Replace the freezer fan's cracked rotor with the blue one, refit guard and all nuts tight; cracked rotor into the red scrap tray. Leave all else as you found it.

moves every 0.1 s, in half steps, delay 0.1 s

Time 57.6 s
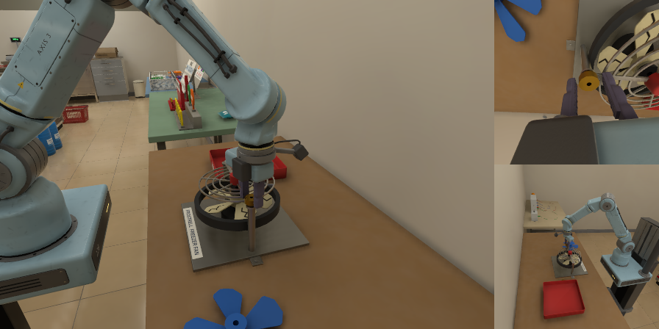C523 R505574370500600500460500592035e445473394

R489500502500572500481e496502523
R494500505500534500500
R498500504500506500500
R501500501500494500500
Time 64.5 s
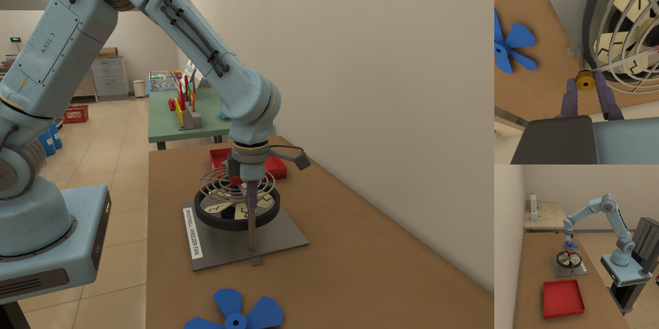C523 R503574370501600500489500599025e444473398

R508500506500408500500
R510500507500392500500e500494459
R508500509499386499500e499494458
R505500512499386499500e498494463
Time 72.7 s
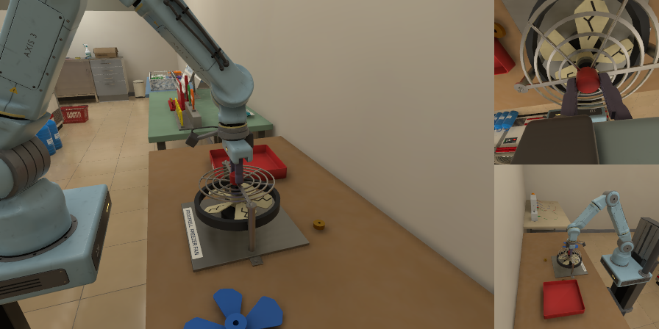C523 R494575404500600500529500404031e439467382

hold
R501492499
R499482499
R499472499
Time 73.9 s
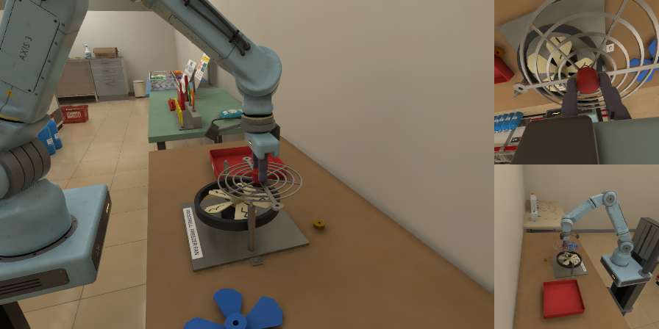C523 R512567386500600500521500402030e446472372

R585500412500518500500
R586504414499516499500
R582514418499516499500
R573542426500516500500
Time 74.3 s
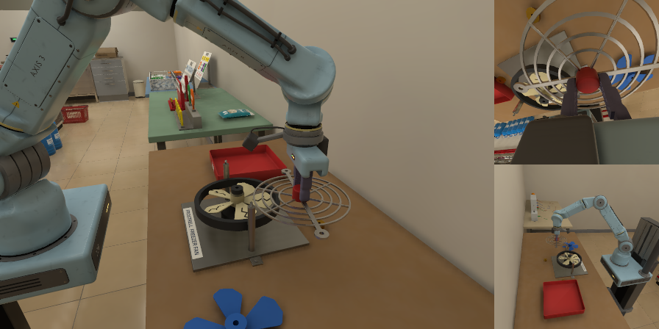C523 R528567369500600500510500400030e454481367

R562570440501516499500
R538596462500516500500
R518610481499516499500
R507612496499514499500
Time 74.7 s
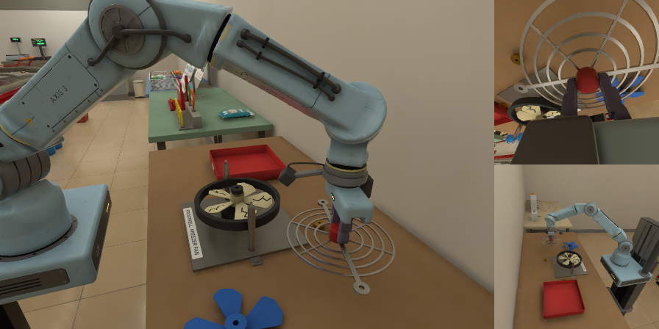C523 R541581355499600500498500400030e467497361

R501598501500510500500
R499572501
R499544501
R499518501
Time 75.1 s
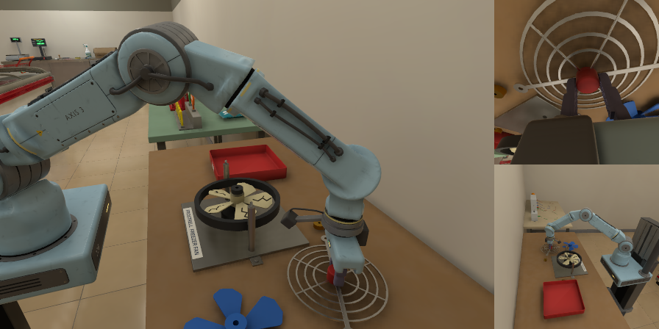C523 R542603355500600500490500400030e473509360

hold
hold
R500500500
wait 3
R500500500500500500512
hold
R500502500
hold
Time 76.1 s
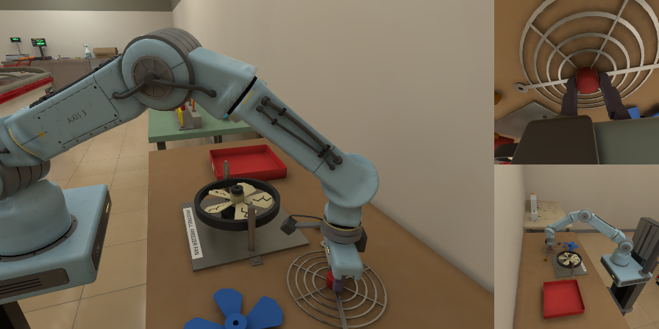C523 R542605355500600500490500400030e473509360

hold
hold
R499500501500500500495
R500486503
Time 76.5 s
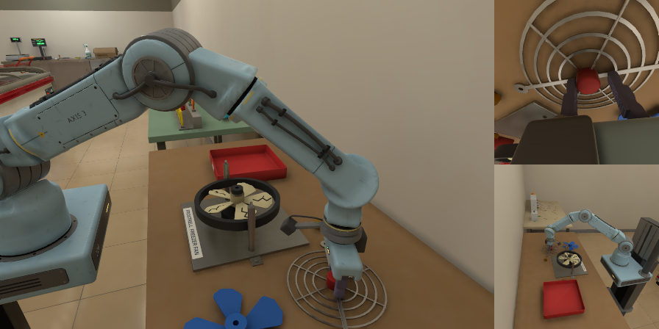C523 R542605355500600500490500400041e474509360

R501464507500502500500
R497434508500520500500
R491408511500544500500
R479396522500560500500
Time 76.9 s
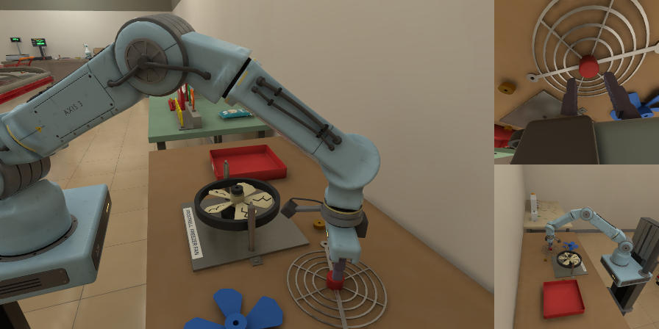C523 R541594356500600500479500402037e471504362

R466398534500568500500
R450418552500570500500
R434438567501570501500
R425462578501570501500
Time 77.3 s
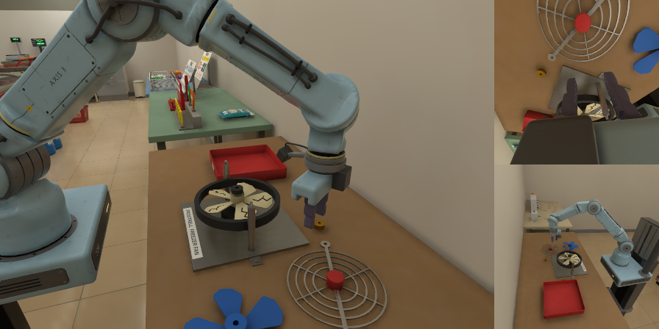C523 R533574365501600500434500425037e462488371

R421482582500572503500
R418494585500572503500
R418500585500570500500
R419508581500566500500
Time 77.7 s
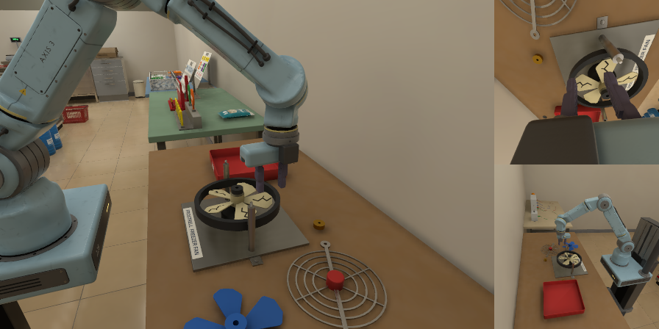C523 R513570385501600500403501476037e446473388

R421514579501564501500
R443518559501544501500
R463522537500520503500
R484518515
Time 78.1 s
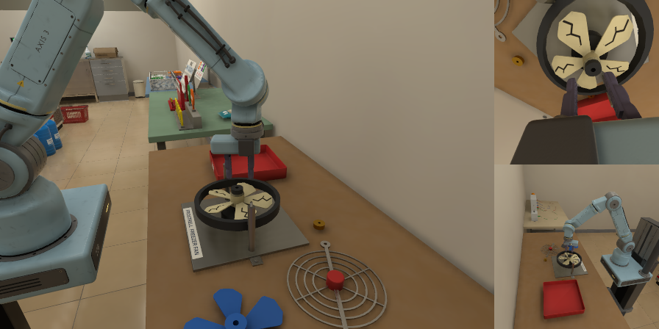C523 R500574399500600500400500509037e439469398

R496508504500500500500
R500502500
hold
hold
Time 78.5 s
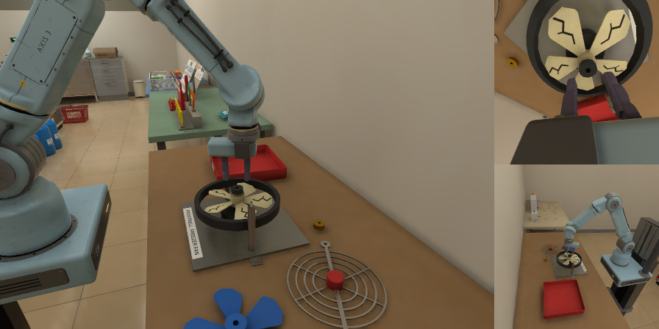C523 R500575399500600500400500509037e439469398

R500500500
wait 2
R500512500
R499524499
R499532499e519512496
R499530501
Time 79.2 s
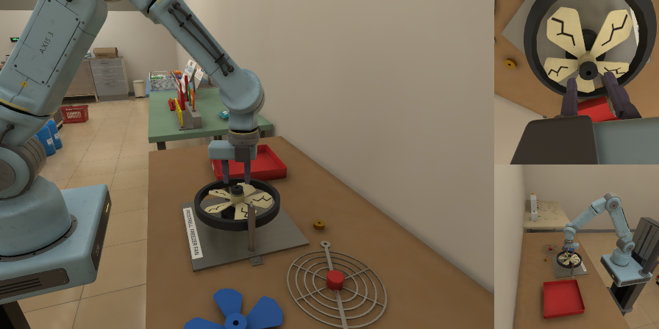C523 R500578399500600500400500509037e440470398

R499524501
R496514501500500500481
R494506500
R494502500
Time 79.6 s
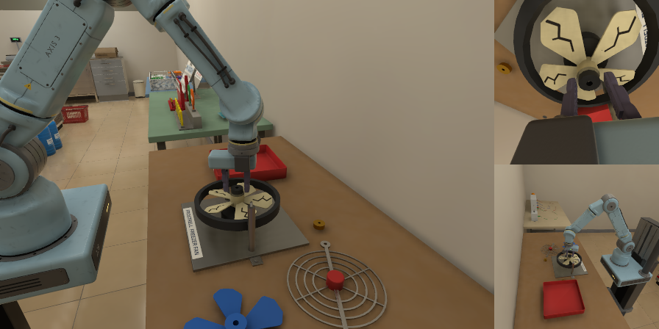C523 R499583399500600500400500509035e443472398

hold
hold
hold
R501498504500468500500
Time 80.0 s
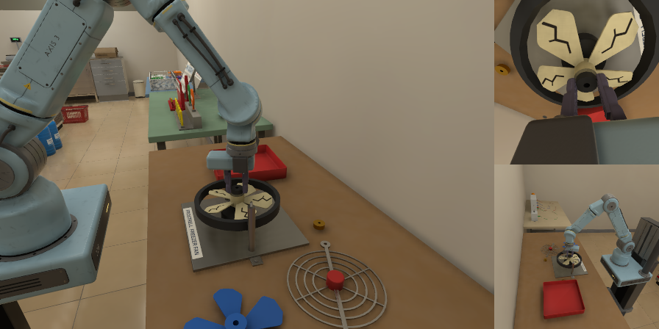C523 R498583399500600500400500509027e443472398

R500498508500434500500
R497498511500408500500
R495498513500392500500
R491498511501388499500
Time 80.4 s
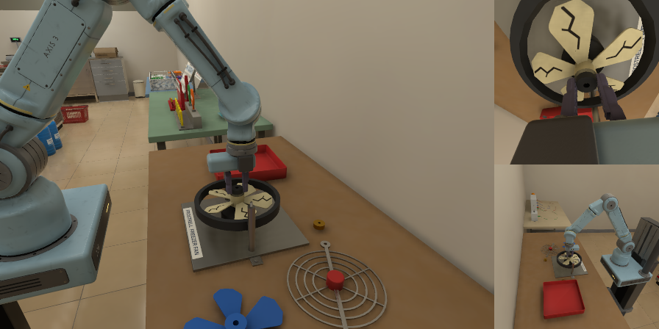C523 R498583401500600500406500467027e443472395

R490498510501386499500
R487498507501388499500
R486498505501386499500
R484498501501388499500e501498458
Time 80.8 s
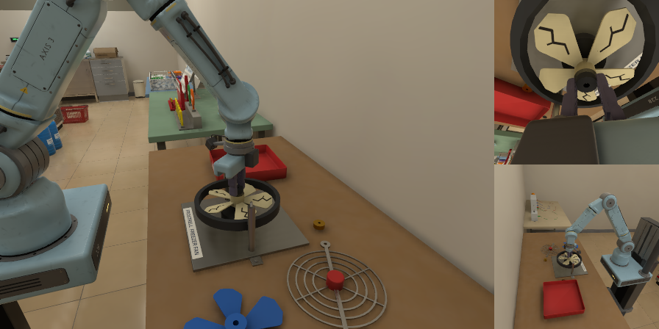C523 R496583403500600500473500404027e444471386

R485498498501388499500e502498455
R486498494501386499500e500500456
R488498492501388499500e500502459
R489498488500388500500e500502456
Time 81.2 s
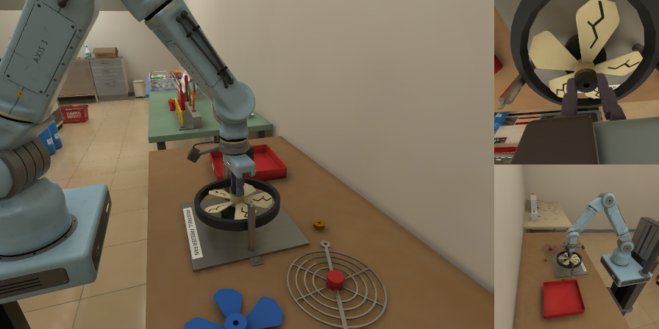C523 R494583403500600500546500411027e445471380

R491498487500388500500
R493498484501386499500
R496498484501388499500
R499498484500390500500
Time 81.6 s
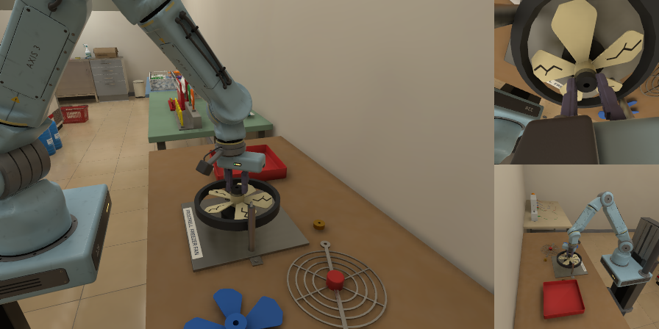C523 R492583401500600500599500487027e446473368

R502498485500392500500
R506498486501392499500
R508498488501394499500
R509498489501404499500
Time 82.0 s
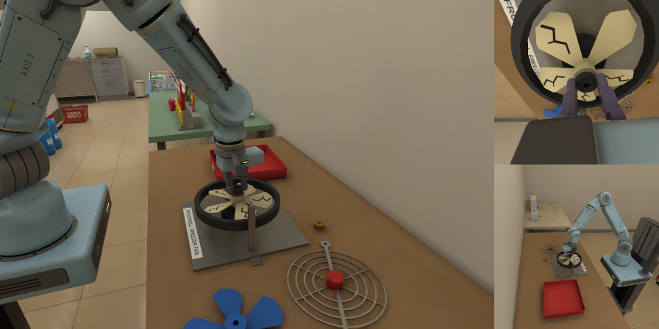C523 R492583398500600500583500556027e447475362

R509498492501418499510
R506498495501448499500
R503498497501480499500
hold
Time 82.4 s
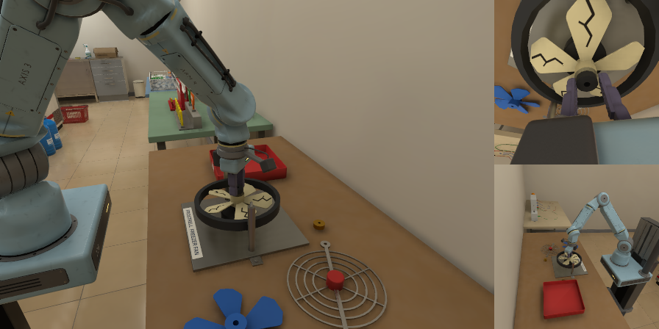C523 R494583397500600500538500593035e448478356

hold
hold
R493500498500538500500e497494506
R486500500499578501500
R486500505499596501500
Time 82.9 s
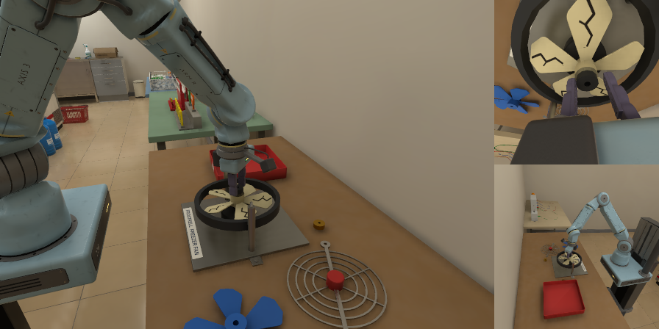C523 R493583396500600500547500588037e448477356

R490500512500602500500
R492500515500606500500
R495500515500606500500
R498500518500608500500
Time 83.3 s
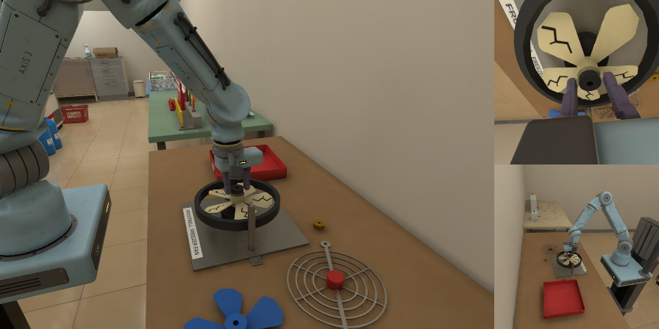C523 R491583398500600500595500532037e446473364

R502500517500610500500
R505500517500614500500
R509500516500616500500
R512498513500618500500e499500537
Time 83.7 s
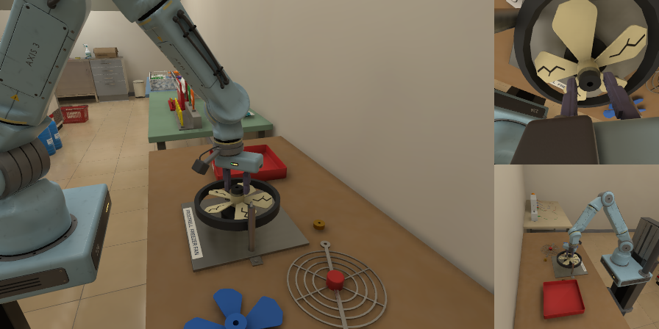C523 R491583403500600500581500442037e444471377

R515500510500620500500
R517500506500616500500
R520500504501616501500
R518500499501616501500
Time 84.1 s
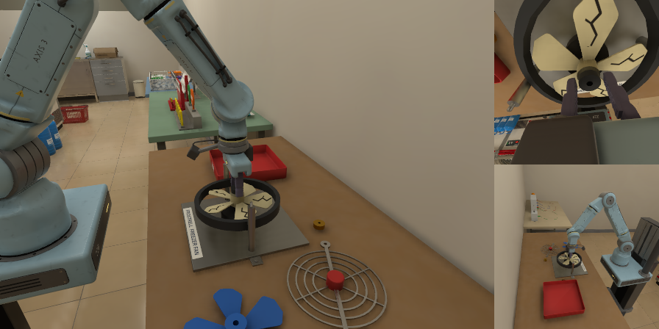C523 R494583404501600500516500401037e444471383

R519500494499618501500
R516500491499618501500
R513502488500618500500
R509502483500616500500
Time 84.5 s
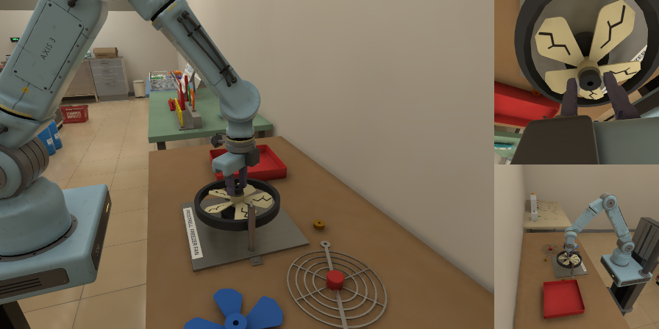C523 R498583403500600500425500434037e444472393

R506500483501616501500
R502500482501618501500
R499500482500616500500e493502525
R495500483500618500500
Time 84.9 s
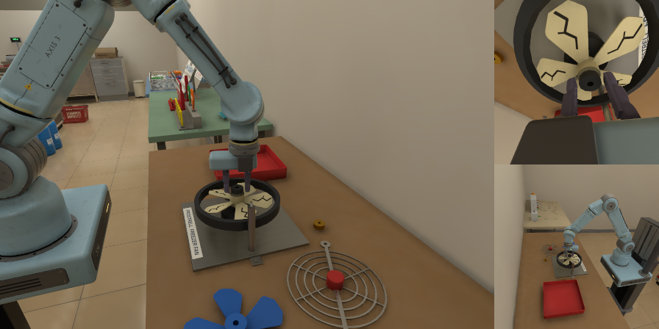C523 R499583399500600500401500517037e443473400

R491500484500618500500
R488500490500610500500
R486500494500596500500
R489500500500566500481
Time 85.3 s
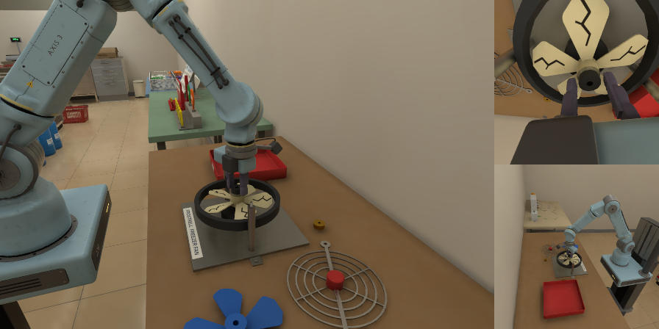C523 R498583396500600500441500581037e441473406

R493500504500530500500
R498500504500504500500
R501500501500494500500
R501500501500474500500
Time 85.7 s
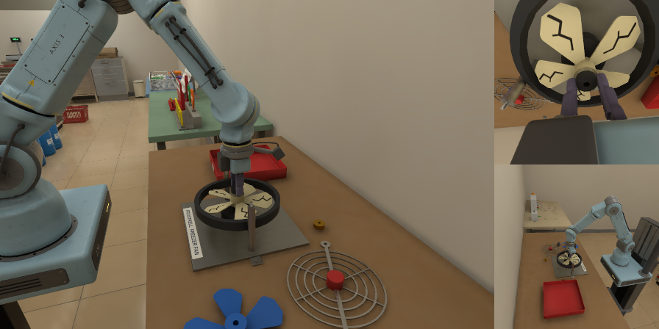C523 R496583397500600500467500594027e440473409

R506500503500444500500
R508500506500418500500
R508500509500396500500
R507500510500386500500
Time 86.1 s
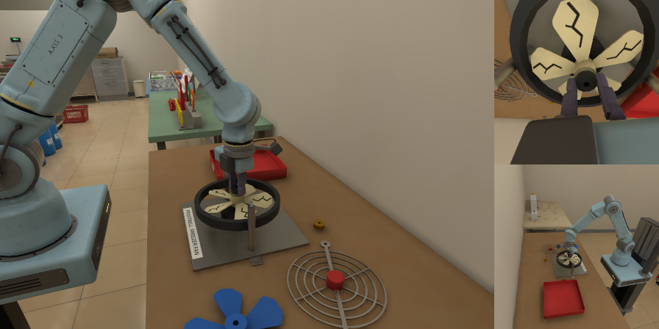C523 R497583398500600500427500568027e441473403

R504500513500384500500e510494458
R501500513500382500500e509494456
R498500513500382500500
R495500513499382499500
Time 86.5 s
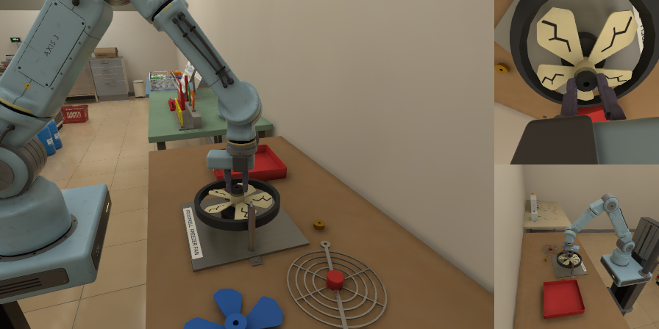C523 R498583400500600500401500486027e443472395

R494500511500384497500
R491500508501382499500
R490500507501382499500
R488500505501382499500
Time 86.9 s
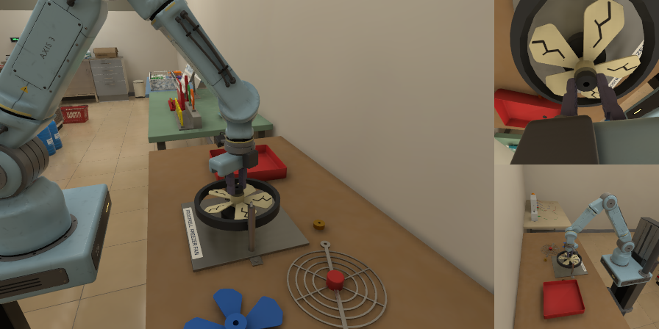C523 R497583403500600500449500414027e444471388

R487500501501382499500
R487500498501382499500
R487500495501382499500
R489500494501384499500e503502453
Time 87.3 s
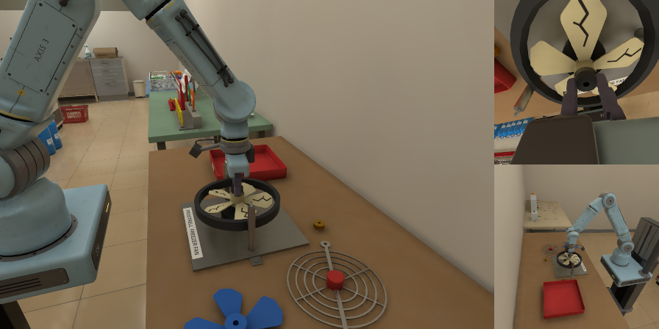C523 R494583403500600500534500406027e444471380

R492500491501382499500e503504451
R493500490501384499500e503506453
R495500488501386499500e504508455
R498500489501386499500e504510455
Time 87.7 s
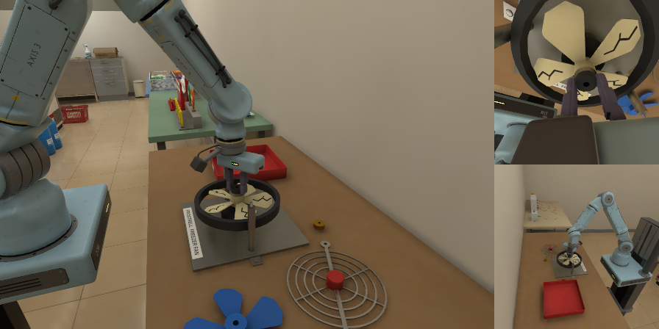C523 R492583401500600500590500457027e445472372

R500500489501392499500e506512456
R503500489501394499500
R506500489501394499500
R507500490500394500500
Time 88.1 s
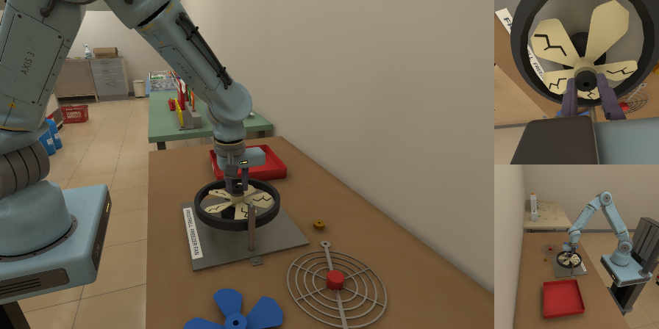C523 R492583399500600500592500539027e446474363

R507500493500402500500
R507500493501418499510
R504500496500450500500
hold
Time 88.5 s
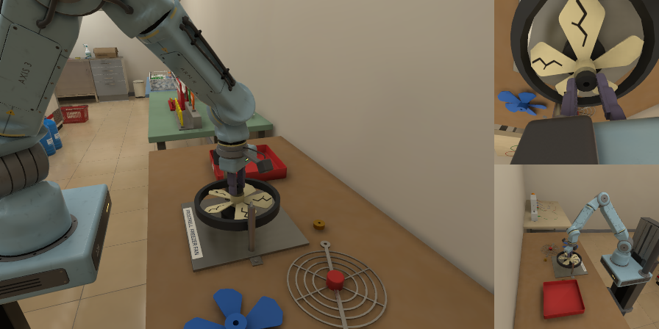C523 R494583397500600500539500592029e448478355

hold
hold
hold
R494500500500538500500
R486500500500576500500
